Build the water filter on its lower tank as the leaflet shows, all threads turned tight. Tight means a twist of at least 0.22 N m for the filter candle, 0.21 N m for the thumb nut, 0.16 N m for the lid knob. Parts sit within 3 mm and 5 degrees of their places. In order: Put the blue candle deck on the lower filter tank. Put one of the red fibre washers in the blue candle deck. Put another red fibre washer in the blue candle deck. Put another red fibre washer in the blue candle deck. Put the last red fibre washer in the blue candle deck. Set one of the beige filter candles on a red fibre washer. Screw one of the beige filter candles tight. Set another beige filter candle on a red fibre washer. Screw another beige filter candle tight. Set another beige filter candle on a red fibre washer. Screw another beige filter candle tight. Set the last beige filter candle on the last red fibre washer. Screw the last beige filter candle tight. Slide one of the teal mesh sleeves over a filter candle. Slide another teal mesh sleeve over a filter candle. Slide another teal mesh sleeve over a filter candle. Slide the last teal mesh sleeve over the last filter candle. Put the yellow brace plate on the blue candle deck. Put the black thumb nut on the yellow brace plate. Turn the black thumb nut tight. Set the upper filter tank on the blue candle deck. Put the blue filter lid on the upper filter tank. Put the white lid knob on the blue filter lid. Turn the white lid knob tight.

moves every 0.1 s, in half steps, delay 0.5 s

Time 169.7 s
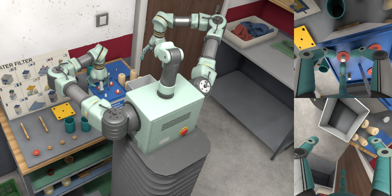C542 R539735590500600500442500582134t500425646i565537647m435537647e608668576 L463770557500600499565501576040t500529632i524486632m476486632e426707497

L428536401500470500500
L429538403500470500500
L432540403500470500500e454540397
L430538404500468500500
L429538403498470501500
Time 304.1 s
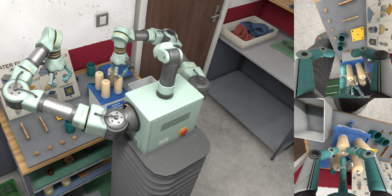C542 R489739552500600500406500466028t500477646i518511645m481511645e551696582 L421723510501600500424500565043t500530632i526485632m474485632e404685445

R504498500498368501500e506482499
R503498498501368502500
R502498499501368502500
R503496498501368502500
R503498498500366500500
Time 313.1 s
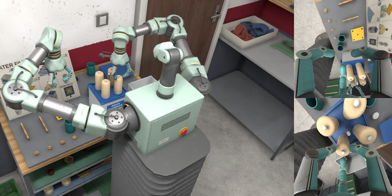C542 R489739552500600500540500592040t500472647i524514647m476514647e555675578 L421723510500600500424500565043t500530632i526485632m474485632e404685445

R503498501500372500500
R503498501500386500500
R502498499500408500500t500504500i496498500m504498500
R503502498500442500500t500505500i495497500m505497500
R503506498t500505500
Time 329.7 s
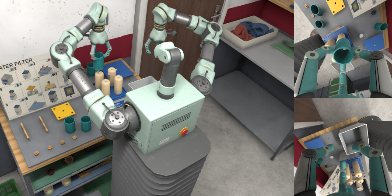C542 R538723590500600500474500404054t500465647i530517646m470517646e605681581 L462717559499600500440500580049t500533646i528485646m472484646e432677498

hold
L498498497
L497500495
hold
hold
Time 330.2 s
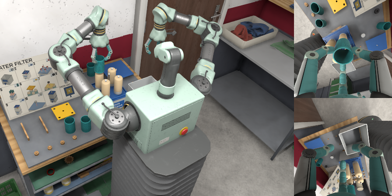C542 R538723590500600500474500404054t500465647i530517646m470517646e605681581 L463719558500600500440500580049t500533646i528485646m472484646e431679497

hold
L501506497
L502514496
L503520498t500492498i488505496m510507497
L502522496
L502518496
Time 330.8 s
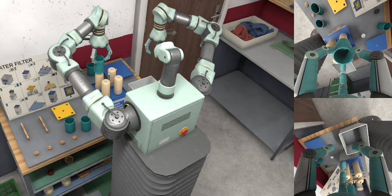C542 R538723590500600500473500404054t500465647i530517646m470517646e605681581 L463720557500600500440500580049t500533646i528485646m472484646e431679497

L501516495
L501516497
L500524496
L500542496
L500558496
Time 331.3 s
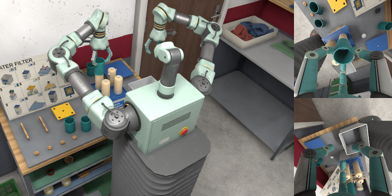C542 R538723590500600500474500404054t500465647i530517646m470517646e605681581 L463723558500600500440500580049t500533646i527484646m472484646e431682498

L500572496i490506496
L501578497
L500576496
L500568496e494560501
Re493508504 L500550496
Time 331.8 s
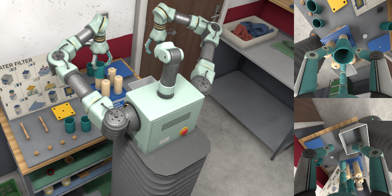C542 R538723590500600500474500404054t500465647i530517646m470517646e605681581 L463730557500600500440500580049t500533646i527484646m472484646e429686498

L500536496
L501520497
hold
hold
L500498496
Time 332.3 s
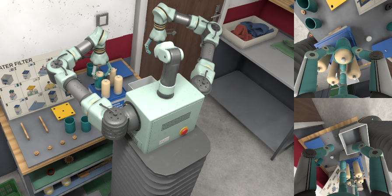C542 R538723590500600500474500404054t500465647i530517646m470517646e605681581 L463746557500600500440500580049t500533646i527484646m472484646e427698498

hold
Lt500494499i493505498m509504498
Lt500498499i497502499m503502499
Lt500501500i501499500m499500500
L501498497500502500500t500502500i501499500m498499500
L501492497t500503500i502498500m497498500
L501464497
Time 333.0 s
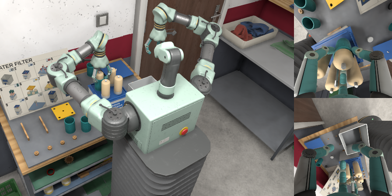C542 R538723590500600500473500404054t500465647i530517646m470517646e605682581 L463751557500600500440500580049t500533646i527484646m472484646e427703498

L498430497i502498500m498499500
L499396494i502499500m498499500
L495384484500502500500t500503500i504498500m497498500
L486410454500510500500i504498500m497498500
L474452420500518500500
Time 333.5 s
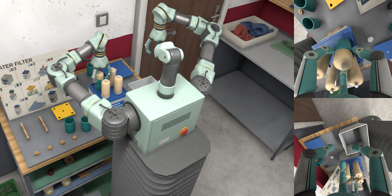C542 R538723590500600500474500404054t500465647i530517646m470517646e605682581 L463751557500600500441500580053t500535646i529483646m470483646e427702498

L467506396500524500500
L462540387500524500500
L463562386499524498500
R501498497 L466568390499524498500
L469574395499524498500
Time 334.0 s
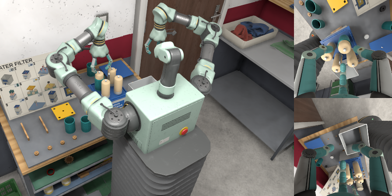C542 R538723590500600500474500404054t500465647i530517646m470517646e605682581 L463731555500600500442500582061t500539646i533481646m466481646e427688496

L472584405500522500500e455570415
L477600420500516500500
L481612439498512501500
L488620461498508501500
L494622478
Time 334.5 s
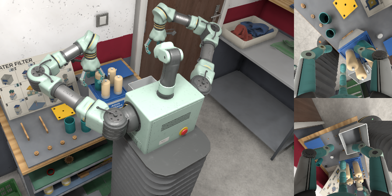C542 R537723590500600500474500404054t500465647i530517646m470517646e605682581 L455739531500600500458500591064t500540646i535480646m465480646e412694477

L499608491500502500500
L501586495
L502552496
hold
hold
